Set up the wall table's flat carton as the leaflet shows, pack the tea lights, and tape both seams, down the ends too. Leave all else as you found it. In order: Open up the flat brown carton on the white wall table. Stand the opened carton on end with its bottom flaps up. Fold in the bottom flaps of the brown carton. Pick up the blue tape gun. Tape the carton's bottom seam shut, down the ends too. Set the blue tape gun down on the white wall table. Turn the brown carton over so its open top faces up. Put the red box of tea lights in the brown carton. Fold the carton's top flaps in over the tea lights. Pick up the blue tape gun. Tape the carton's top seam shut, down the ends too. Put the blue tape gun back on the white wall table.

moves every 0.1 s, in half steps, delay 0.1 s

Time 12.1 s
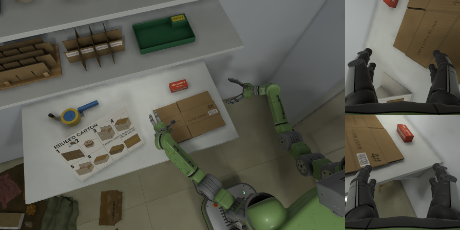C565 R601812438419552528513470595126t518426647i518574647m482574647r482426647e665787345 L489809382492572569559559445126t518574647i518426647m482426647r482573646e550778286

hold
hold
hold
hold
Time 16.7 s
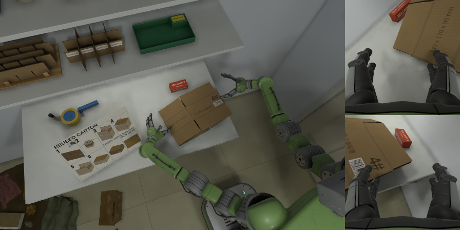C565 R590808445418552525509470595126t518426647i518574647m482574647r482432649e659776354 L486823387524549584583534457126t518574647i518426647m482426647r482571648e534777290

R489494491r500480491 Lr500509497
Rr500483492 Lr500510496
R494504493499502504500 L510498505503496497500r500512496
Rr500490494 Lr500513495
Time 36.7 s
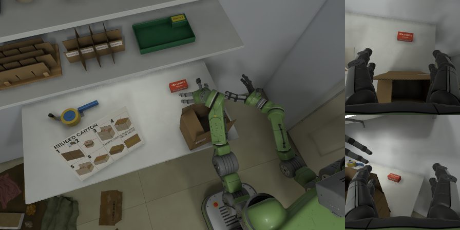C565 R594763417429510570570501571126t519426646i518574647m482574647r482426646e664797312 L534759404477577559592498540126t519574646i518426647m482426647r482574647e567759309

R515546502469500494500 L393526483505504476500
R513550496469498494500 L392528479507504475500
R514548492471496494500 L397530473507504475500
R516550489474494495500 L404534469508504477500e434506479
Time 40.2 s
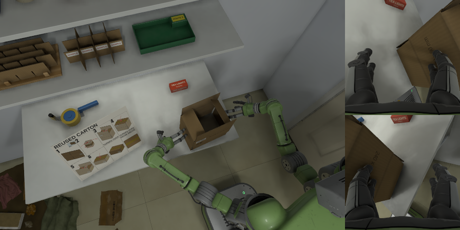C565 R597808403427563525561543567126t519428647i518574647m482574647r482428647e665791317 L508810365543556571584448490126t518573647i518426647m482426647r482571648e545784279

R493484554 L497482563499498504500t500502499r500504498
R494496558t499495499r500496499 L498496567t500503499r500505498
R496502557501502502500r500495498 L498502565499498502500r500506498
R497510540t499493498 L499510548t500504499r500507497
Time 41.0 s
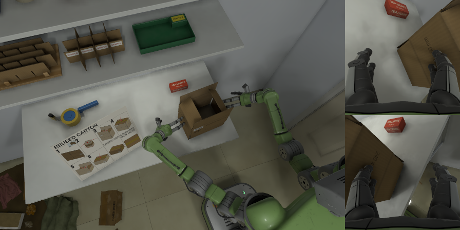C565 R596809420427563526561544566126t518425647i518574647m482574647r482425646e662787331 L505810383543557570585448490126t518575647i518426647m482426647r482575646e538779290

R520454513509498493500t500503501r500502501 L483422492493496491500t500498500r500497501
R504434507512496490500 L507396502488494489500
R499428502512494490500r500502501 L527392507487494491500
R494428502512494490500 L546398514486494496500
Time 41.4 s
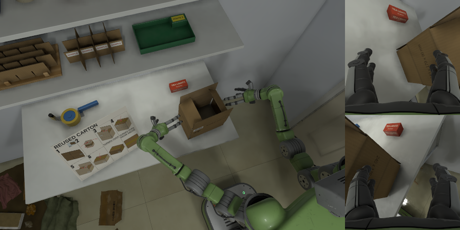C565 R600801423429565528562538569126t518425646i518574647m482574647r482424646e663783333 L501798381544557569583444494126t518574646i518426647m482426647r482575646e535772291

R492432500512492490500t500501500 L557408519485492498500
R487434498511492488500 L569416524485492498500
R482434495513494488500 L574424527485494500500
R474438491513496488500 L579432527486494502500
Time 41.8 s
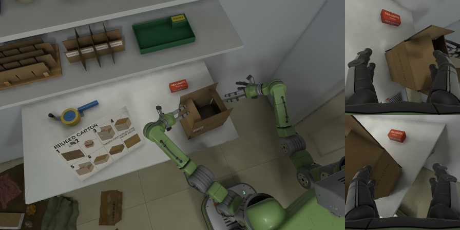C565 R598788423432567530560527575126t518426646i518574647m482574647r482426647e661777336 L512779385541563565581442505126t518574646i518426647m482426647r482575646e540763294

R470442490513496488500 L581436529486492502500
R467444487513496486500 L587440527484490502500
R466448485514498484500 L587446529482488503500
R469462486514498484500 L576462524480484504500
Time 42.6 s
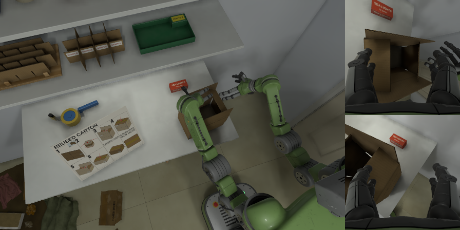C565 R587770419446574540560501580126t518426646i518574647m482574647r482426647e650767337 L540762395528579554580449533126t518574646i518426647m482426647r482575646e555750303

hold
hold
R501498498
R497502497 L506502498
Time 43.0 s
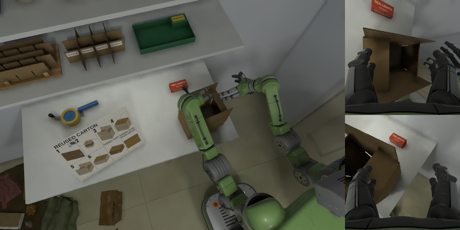C565 R587771419446574540560501580126t518426646i518574647m482574647r482426647e650767337 L540762396528580553580450534126t518574646i518426647m482426647r482575646e555749303

R487516489502500499500 L518520505498500501500
R475532484 L530538510496502499500
R465546481 L532552512491506496500
R466552483 L526552511490506495500
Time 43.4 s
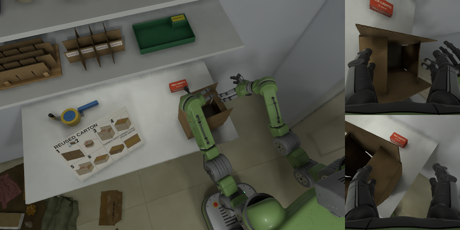C565 R584774418446574540560500580126t518426646i518574647m482574647r482426647e649769336 L543766397529581552580450534126t518574646i518426647m482426647r482575646e557751303

R478560488 L517544508493506496500
R493546496 L509534504496504499500
R511492501 L504520501
R531444506 L504512501497500505500m500501500
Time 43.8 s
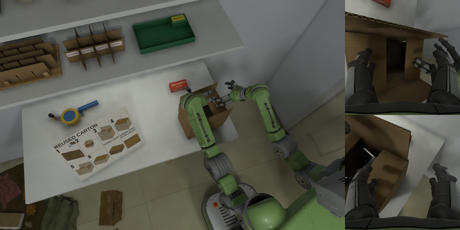C565 R579784416446574540560500580126t518426646i518574647m482574647r482427647e648775332 L547775398532583546580450534126t518574646i518426647m482425646r482575646e557753306

R563436511r500500499 L506510500496500514500
R589454512502500501500 L511512503492500521500
R602464508506502507500r500500499 L516516504489500526500
R593466496515504516500r500500501 L516518504489500528500
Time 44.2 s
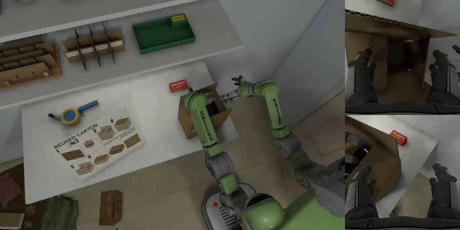C565 R590774418446574541560500580126t518426646i518574647m482574647r482426646e652771334 L548777399525587542584459536126t518574646i518426647m482427647r482575646e560753307

R566464475531510535500r500500501 L513520501490500530500m500499500
R538460452546514551500 L508522500489500528500r500499501
R524454439554514559500 L506524500489500528500r500498501
R515454437557514561500 L504524501489500528500m500499500
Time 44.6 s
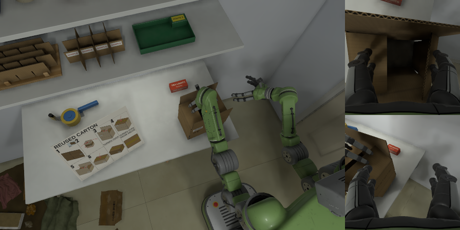C565 R604766415435551556565499576126t518426646i518574647m482574647r482426647e664783322 L550781400507594534590480538126t518574646i518426647m482427647r482576646e565753310

R502460441551514554500 L504524501491500526500r500496502
R483470447540512545500 L504522501493500519500
R447482453524506526500 L502516499495498512500r500497501
R428494460512502511500
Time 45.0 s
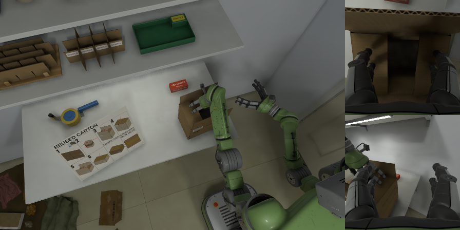C565 R605757403431503572572500569126t518426646i518574647m482574647r482426647e671799299 L551784400491596528592498539126t518574646i518426647m482426647r482574647e570754313

R447498476 L498508499
L498508499500500500500
hold
hold
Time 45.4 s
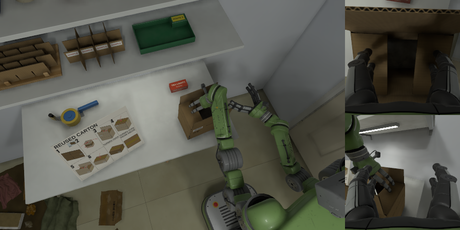C565 R596756398432496573573500568126t518426646i518574647m482574647r482426647e670800296 L551785400489596527592500539126t518574646i518426647m482425647r482574647e571754313

Lm500501500
hold
R498500499
hold
R498500499 Lm500502501r500499501
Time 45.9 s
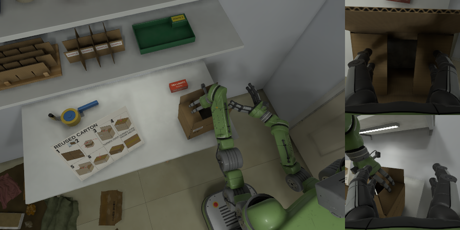C565 R596756398432496573573500568126t518426646i518574647m482574647r482426647e670800296 L551785400489596527592500539126t518574646i518426647m482425646r482574647e571754313

hold
hold
R495516497 Lm500502501
R492530494
R493532496
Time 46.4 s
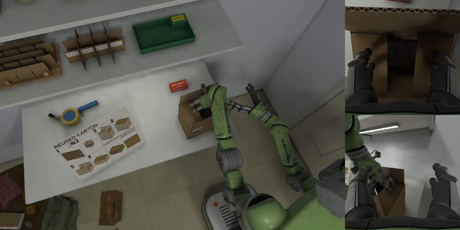C565 R595757398432496573573500568126t518426646i518574647m482574647r482426647e670800295 L551785400489596527592500539126t518574646i518426647m482425646r482574647e571754313

R496522499 Lm500503501
R492514515
R487508529 Lr500499500
R484512538 Lr500499500
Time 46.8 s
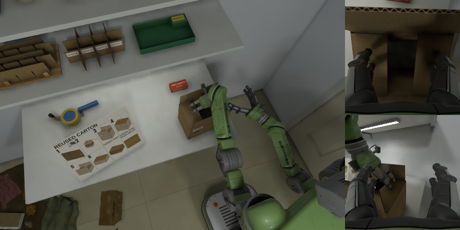C565 R594761398432496573573500568126t518426646i518574647m482574647r482426647e671801294 L551785400489596527592500539126t518574646i518426647m482426646r482574647e571754313

R482516540 Lr500499500
R482520540r500501500 Lr500499500
R484524538499502496500 Lr500499500
R483526536496502493500r500502500 Lm500503502r500500501
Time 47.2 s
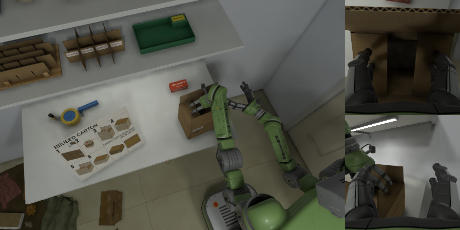C565 R591763406431496572572501569126t518426646i518574647m482574647r482425646e667801301 L551785400488596527592500539126t518574646i518426647m482425646r482574647e571754313

R485526534495502491500 Lr500500501
R492520521496502493500
Rr500501501 Lm500503501r500500499
Lm500503501
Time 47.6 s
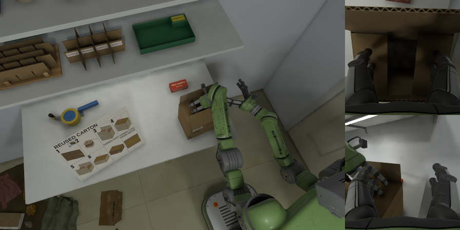C565 R588767412431500573573501569126t518426646i518574647m482574647r482426646e665800306 L551785400488596527592500539126t518574646i518426647m482426647r482574647e571754313

R498506501
Rr500502501
R497508503501500496500 L495496497
R497514511498500492500r500502501 L483462499r500499501
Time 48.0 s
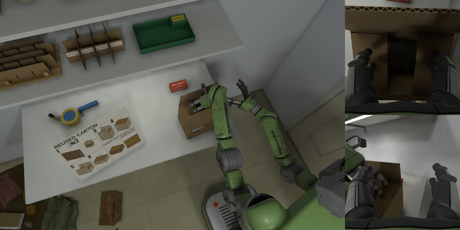C565 R588767412431501573573502569126t518426646i518574647m482574647r482425646e665800306 L551785400488596527592500539126t518574646i518426647m482426647r482574646e571754313

R495524520495502491500 L470428503502500501500
R492536523490502488500 L465404514509500504500m500499499
R490544524490500486500r500503501 L468406526519500507500m500498499
R492548521487500485500r500503501 L474412547537500514500
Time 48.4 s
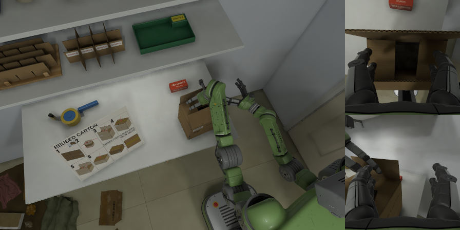C565 R587771415432507573573502568126t518426646i518574647m482574647r482425646e663798308 L546773401488595529592500539126t518574646i518426647m482428648r482574647e568746315

R494552516489500484500 L479428566550500521500
R495550512490500486500 L476456582550500521500
R498544507492500488500 L473480579543500519500
R499528502 L479494550526500511500
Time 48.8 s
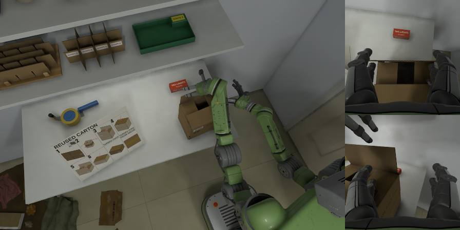C565 R585780419433519571573501568126t518426646i518574647m482574647r482427647e662797311 L540758415477581554592500539126t518574646i518426647m482427647r482574647e568749317

L493500519
hold
hold
hold
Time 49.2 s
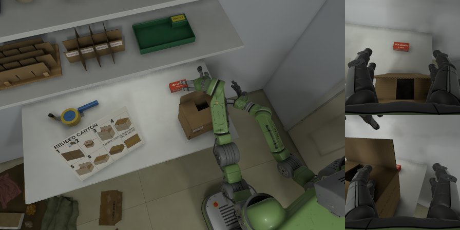C565 R584783420433522571573501568126t518426646i518574647m482574647r482426646e661797312 L537758422474574562592500539126t518574646i518426647m482427647r482574647e568752318

hold
L501502498
R502504499 L501502498
hold
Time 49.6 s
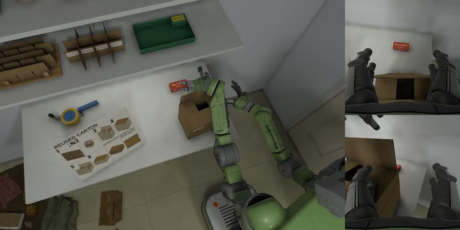C565 R584783419433522571573501568126t518426646i518574647m482574647r482426647e661797312 L537758422473573563592500539126t518574646i518426647m482427647r482574647e568752318

hold
L501524496504498501500
Re501498502 L503546489507498502500e505556482
L510550470505498503500
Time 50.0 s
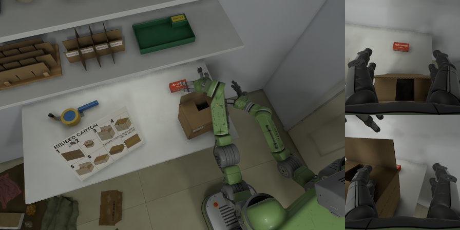C565 R585783420433522571573501568126t518426646i518574647m482574647r482426646e661797312 L537761421473572564592500540126t518574646i518426647m482427647r482574647e568754317

L518528453
L523520443
R503496497502500499500 L525524443r500501500
R504474493507500504500r500503502 L520528455
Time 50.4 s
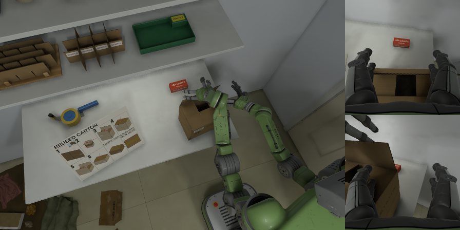C565 R585783419433522571573501569126t518426646i518574647m482574647r482426646e662797312 L541766412472570566592500540126t518574646i518426647m482426647r482574647e571765310

R506450486513500511500 L515532466496500499500
R510436478518498513500 L510534476493500498500
R515430473519498515500 L508536483491500496500r500499500
R518430476511494509500 L505544488486500494500
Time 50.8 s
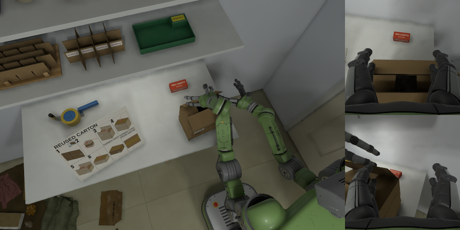C565 R586772416431511572572500569126t518426646i518574647m482574647r482428648e663797310 L544770405472572564592500540126t518574646i518426647m482425646r482575646e573769304

R521434486500490500500r500499499 L504550491481500493500
R522438504487482485500r500498499 L502558491477500492500m500501500
R521446517478478475500 L502560493479500492500
R516462514482484480500 L499522502495500497500r500497501
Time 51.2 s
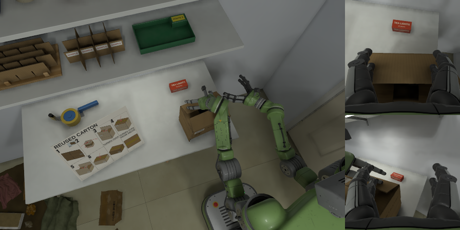C565 R590760415426515565566500575126t518426646i518574647m482574647r482427647e663794312 L545779404476581554592500540126t518574646i518426647m482425646r482576646e572769304

R507486504491492490500r500499499 L493472512512500505500m500502501
R499500498 L489440520524500510500m500503501r500497501
L487432527524500510500m500503501
L490428522517500508500r500497501
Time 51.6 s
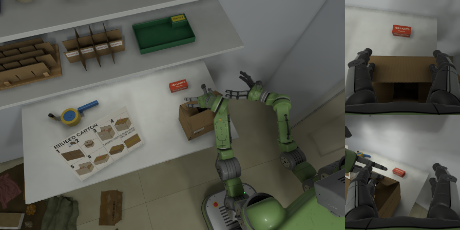C565 R591758416423524560562500579126t518426646i518574647m482574647r482426647e662787320 L543774407474575561592500540126t518574646i518426647m482426646r482574646e572768305

L494426514m500499500r500500501
L499450504m500499500r500501500
L500478500
hold
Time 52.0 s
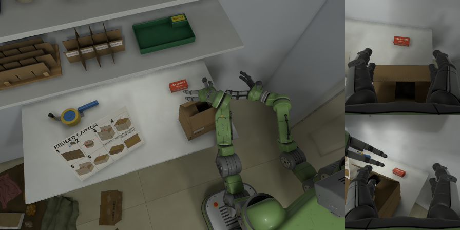C565 R591757416424524560562500579126t518426646i518574647m482574647r482426646e662787320 L542762410472571564592500540126t518574646i518426647m482426647r482574647e571763308

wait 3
R501498498
R503498495
L499498496
L499498496
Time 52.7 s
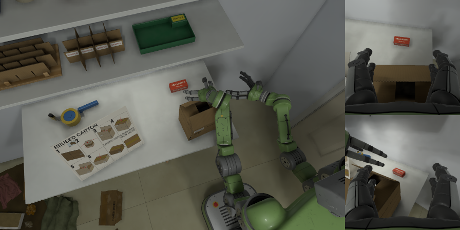C565 R592757416424524560562500579126t518426646i518574647m482574647r482426646e662787320 L542762410472571564592500540126t518574646i518426647m482426647r482574647e571763308

hold
hold
R515492494499500498500 L482464501495512533500t500493501i500506500m500506500r500495500
R532486489e509500504 L459432503487524564500t500488501i500511500m500511500r500489500e504488513
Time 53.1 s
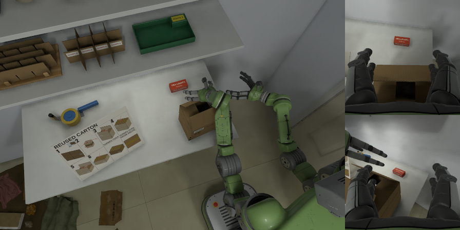C565 R592757416424524560562500579126t518426646i518574647m482574647r482426646e662787320 L541762410471571564592501540126t518574646i518426647m482426647r482573647e571763308

R546488485497500497500 L434426502476526577500t500488500i500511500m500511500r500489500
R549498484497500497500 L415444500467522574500t500492499i500511499m500511499r500490499
R549502484496502495500 L398458494459518568500t500495500i500511500m500511500r500490500
R548508484496502495500 L390472486454516563500t500496500i500511500m500511500r500489500
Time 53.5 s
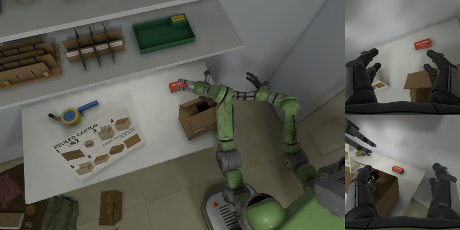C565 R601756413424527560562500579126t518426646i518574647m482574647r482426646e665788319 L526748410448562559583553518102t518559647i518442647m482442647r482559647e571758313

R547508482496502495500 L388482478450514558500t500495500i500512500m500512500r500488500
R546508480495502495500 L388490472446514553500t500493500i500512500m500512500r500489500
R548508480495502495500 L391496462440512546500t500492500i500512500m500512500r500489500
R549508482494502493500 L394502458437512541500t500491500i500505500m500505500r500495500
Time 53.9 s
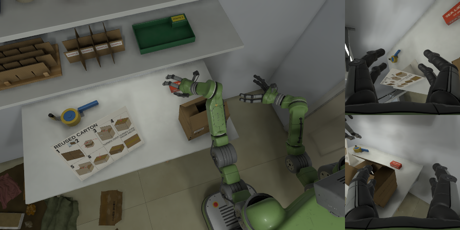C565 R611758410426531560563500577126t518426646i518574647m482574647r482426646e669788315 L503745406430557543556581484081t518552647i518456647m482456647r482545647e565754317

R549508482494500493500 L396508451432512538500t500491500i500504500m500504500r500495500
R547508482495500495500 L402514447428512533500t500491500r500496500
R546510480495500495500 L408520441427512527500t500501500i500505500m500505500r500495500
R548508480494500493500 L413524436423512522500t500491499i500518497m500518497r500481497
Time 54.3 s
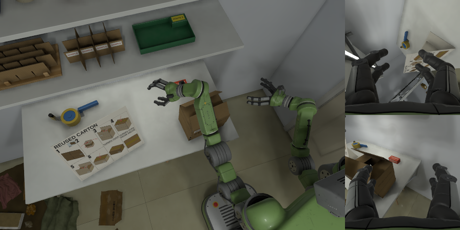C565 R621760407428536559564501577126t518426646i518574647m482574647r482426646e672788312 L482747395419554522533573441064t518541647i518461647m482461647r482539647e558751319

R548508480494500493500 L419530428421510516500t500499500i500501500m500501500r500499500
R549508482494500493500 L426532423420510512500t500489499i500508499m500508499r500492499
R549510482496500495500 L438538420419510507500t500501500i500491501m500491501r500509501
R549510482496500495500 L445542418417510501500t500501500
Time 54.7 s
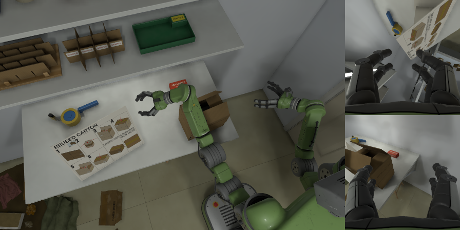C565 R631762403430541558564501577126t518426646i518574647m482574647r482426646e674787309 L465753380414552499521533408049t518535646i518470646m482470646r482530646e551751317

R548510480496500495500 L453544416416510497500
R548510480496502495500 L460548412417510495500i500497500
R548510480497502497500 L467550407417508493500
R548512478497504497500 L471550406418506490500
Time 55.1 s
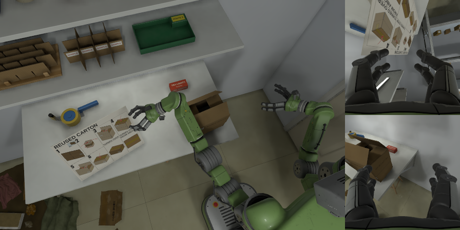C565 R640765399431545557564501576126t518426646i518574647m482574647r482426646e677787306 L456763362415547476514475404060t518538647i518462646m482462647r482538647e547755314

R545514477497504497500 L475548405419504488500
R543514477499506496500 L478546402421502487500
R543516475499506498500 L478544400422500489500
R542516471500508500500 L476540401424500490500
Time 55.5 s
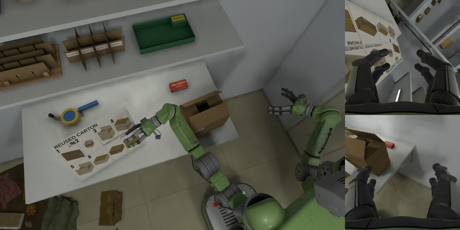C565 R650768395434547559567500574126t518426646i518574647m482574647r482426646e678787301 L451772342417534455506427432060t518538647i518462646m482462647r482538647e546763308

R541516469500510500500 L474536401424498490500
R539514470499510498500 L470530403426498490500
R532512472500510500500 L472524417435498492500
R525508478500510500500 L477518434446498493500
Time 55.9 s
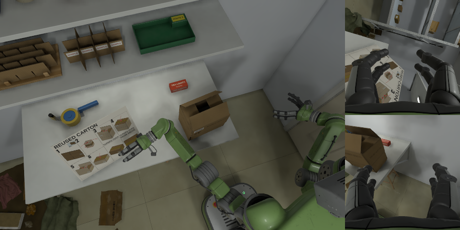C565 R658770390438547563571500570126t518426646i518574647m482574647r482426646e677789294 L445779322420514442500402478060t518538647i518462646m482462647r482538647e545771300

R502502501500500500500 L502496501500500500500
hold
hold
hold
